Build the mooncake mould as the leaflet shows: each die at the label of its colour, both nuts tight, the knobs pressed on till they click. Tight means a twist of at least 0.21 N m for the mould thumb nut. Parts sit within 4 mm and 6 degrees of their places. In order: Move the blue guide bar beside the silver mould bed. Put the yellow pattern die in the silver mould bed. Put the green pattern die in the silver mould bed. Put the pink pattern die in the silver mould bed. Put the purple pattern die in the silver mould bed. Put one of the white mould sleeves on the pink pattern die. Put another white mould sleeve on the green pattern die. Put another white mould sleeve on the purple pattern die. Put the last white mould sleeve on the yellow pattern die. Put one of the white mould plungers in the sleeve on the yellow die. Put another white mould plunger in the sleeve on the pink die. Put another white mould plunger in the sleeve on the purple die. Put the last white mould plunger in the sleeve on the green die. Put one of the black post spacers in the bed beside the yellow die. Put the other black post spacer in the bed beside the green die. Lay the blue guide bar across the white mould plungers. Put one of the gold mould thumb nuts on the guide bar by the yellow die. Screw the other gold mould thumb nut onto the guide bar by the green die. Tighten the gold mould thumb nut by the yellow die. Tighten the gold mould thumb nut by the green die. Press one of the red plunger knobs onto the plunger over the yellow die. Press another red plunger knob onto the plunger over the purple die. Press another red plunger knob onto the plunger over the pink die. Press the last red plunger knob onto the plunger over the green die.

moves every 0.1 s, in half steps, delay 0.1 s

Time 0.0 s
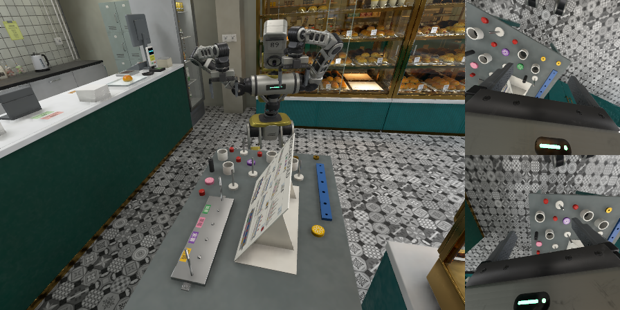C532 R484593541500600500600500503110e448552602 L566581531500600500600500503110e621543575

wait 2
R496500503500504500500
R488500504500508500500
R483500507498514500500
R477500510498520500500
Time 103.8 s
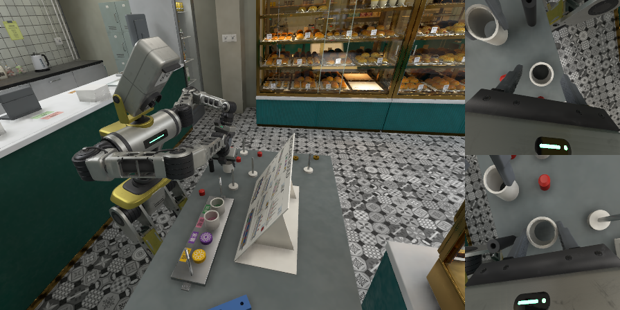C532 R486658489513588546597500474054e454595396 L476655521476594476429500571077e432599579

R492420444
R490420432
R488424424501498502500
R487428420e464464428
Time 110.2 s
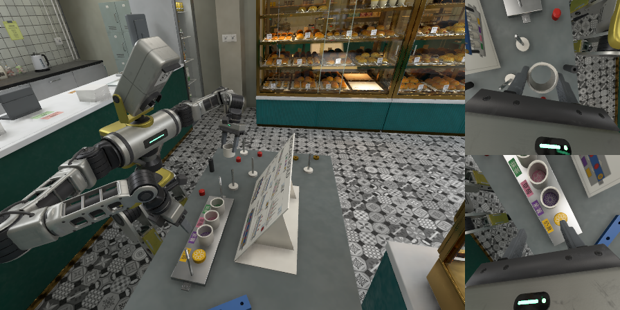C532 R450636372517595525583500444068e372596334 L489634477480594473419499558054e488598558

R438464453487532513500 L498462402500490500500e575470413
R438466453487532513500 L489464401500490500500e565468409
R438468453487532513500 L481466401498490501500
R438470453490532514500 L476468401498490501500
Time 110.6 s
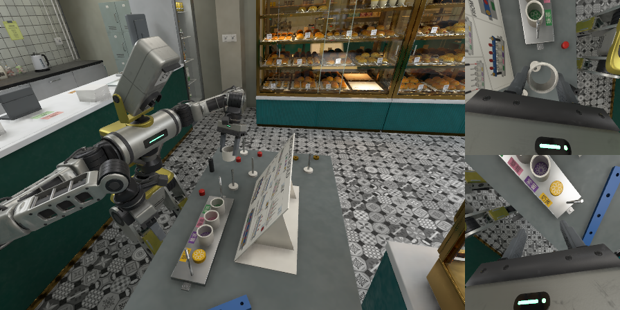C532 R436628361514598512566500425068e361595336 L487626455482594471415500552054e502591537

R439476455490532516500 L474476399499490498500
R440486457492530515500 L473486397499488498500
R446498463494526513500 L473496397498488501500
R456508468493522511500 L475508397498490501500e509482398
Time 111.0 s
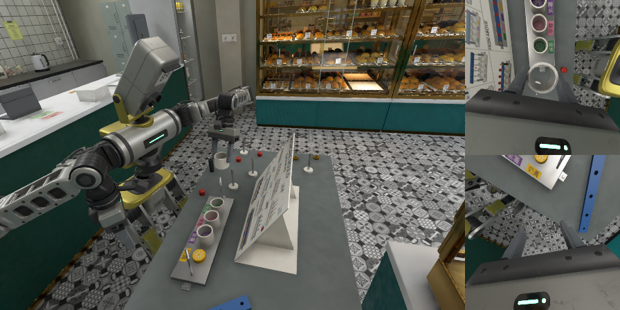C532 R423624352505600503546500411068e353596339 L481621432485594470410500545054e509585513

R470516478496514508500 L475522399498490501500e501486401
R484516488498508507500 L476530401497490499500
R492510496 L477534402499490498500
L477538402500490500500
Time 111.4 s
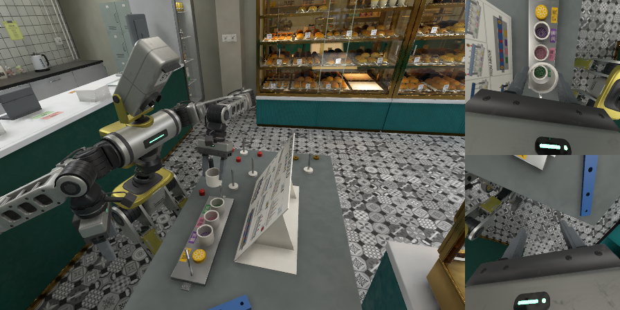C532 R417626348500600500537500407068e350597340 L475626409487594469407500538054e508584490

L476538401498490501500
L476538401498488501500
L477540402497488499500
L478542406497490499500
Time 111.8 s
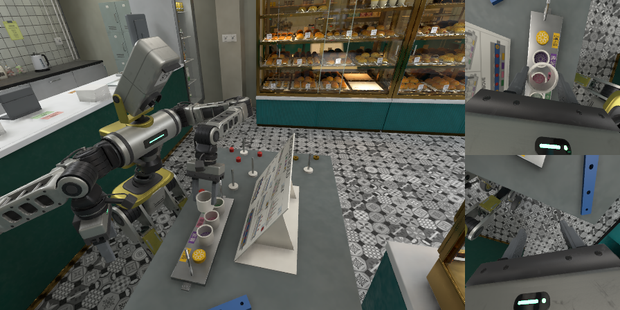C532 R417627348500600500537500407068e350597340 L470633390489594468405499531054e503586474

L481550416500492500500
L485560429500494500500
L492564450497496499500
L496562470497496499500
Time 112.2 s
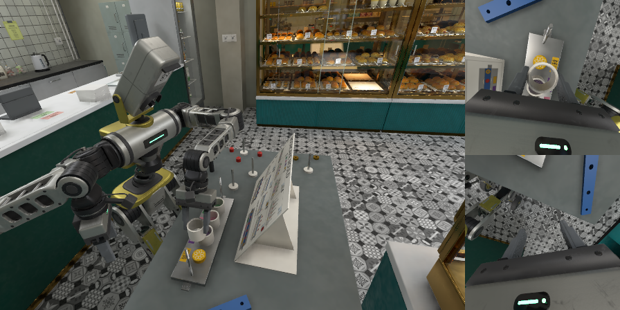C532 R417627348500600500537500407068e350597340 L465644371491594468403499525054e493591457

L500548487
L501532497
L501516502
L501506502
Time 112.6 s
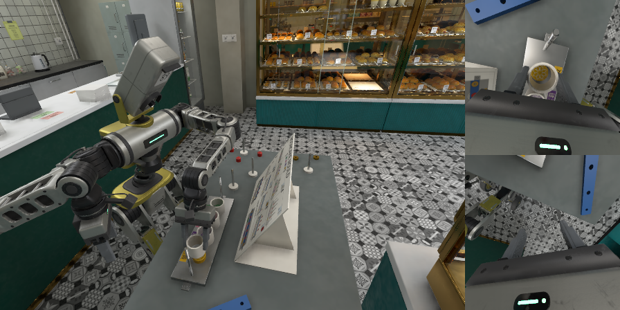C532 R417627348500600500537500407068e350597340 L464654367492594467403500523054e491597454

hold
hold
hold
L502504499
L502508499
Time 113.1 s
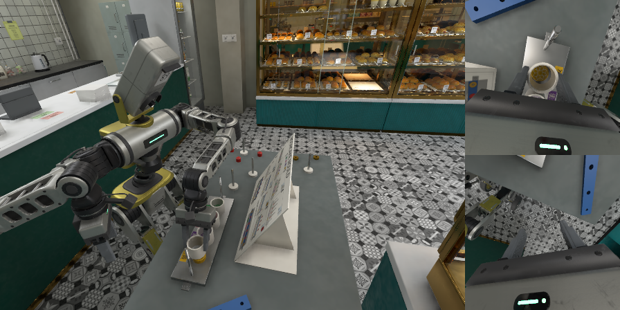C532 R417627348500600500537500407068e350597340 L464655367492594467403500523054e491598454

L502514499
L502516499
L500516500
L500514500
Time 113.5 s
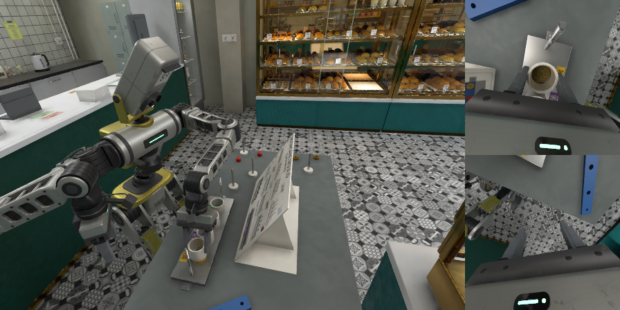C532 R417627348500600500537500407068e350597340 L465658367492594467403500523054e491599454

L500516500
L500516500
L500512500
L500508500
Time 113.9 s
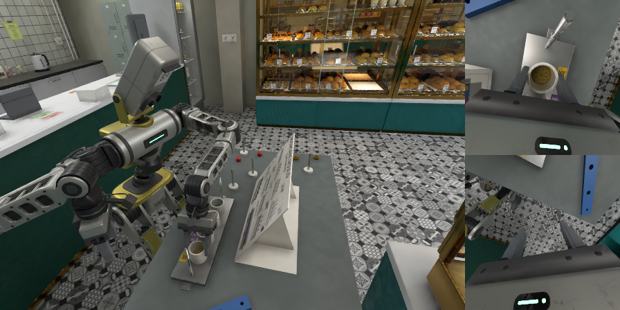C532 R417627348500600500537500407068e350597340 L465662367492594467403500523054e491601454

hold
hold
hold
L500500500
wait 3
L500500500500500500514
hold
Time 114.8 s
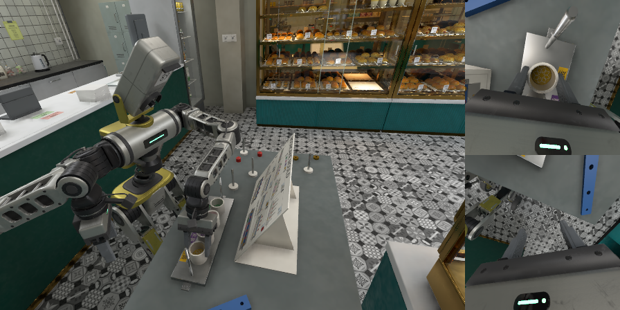C532 R417627348500600500537500407068e350597340 L465662367493594467403500523054e491601454

hold
hold
L500496500
L500488500
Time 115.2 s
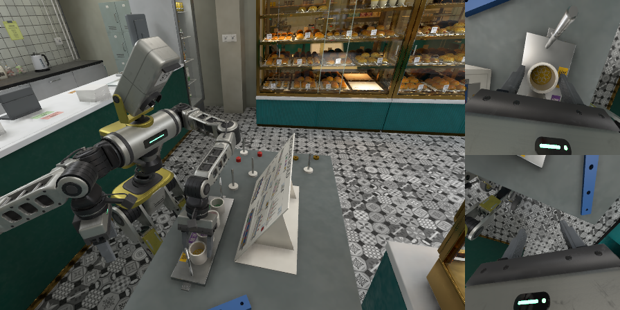C532 R417627348500600500537500407068e350597340 L465662367493594467403500523068e491601454

L501474502
L504456507
R503498501500500500464 L508440518500498500500
R506494506499500498500 L514434537502494499500
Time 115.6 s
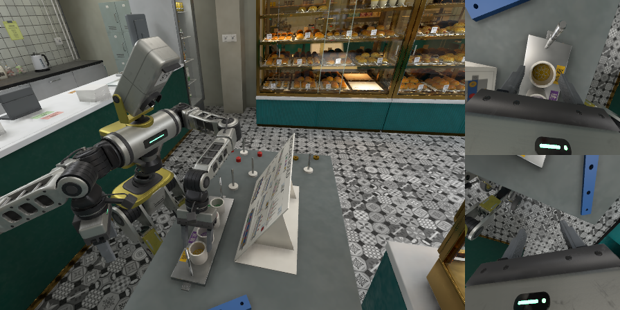C532 R417627348500600500537500407053e350597340 L466653369493594466403501522068e493596456

R514488518501498497500 L522440556503492501464
R527484538503494495500 L530452574503490501500
R541486554504492492500 L534462586502490499500
R553488571503490491500 L536468591502490499500
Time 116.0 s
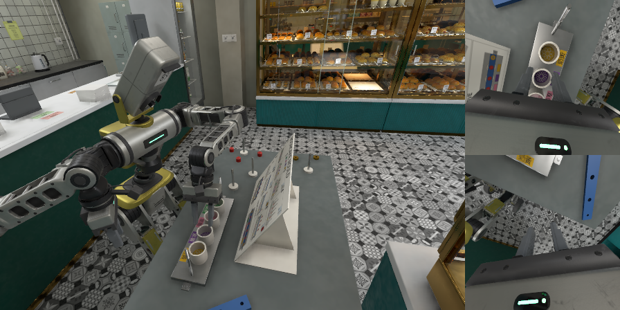C532 R423624355504600502541500409032e356595338 L472641385495594467401501515032e501588470

R563492583505488490500 L538470593504488501500
R567494590507488489500 L539470595504488501500
R567496590507488489500e583474490 L537470595504488501500
R565498590507486489500e585472496 L537472595504488501500
